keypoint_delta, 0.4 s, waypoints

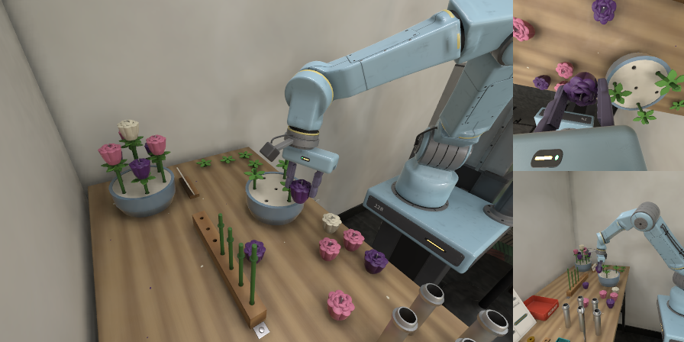R 87 309 434, -11 98 -16, -83 0 56, 45. Base. Camera 482, 2 54 84, 100 -3 0

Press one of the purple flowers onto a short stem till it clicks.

R494480570493500503505500499 B500500500
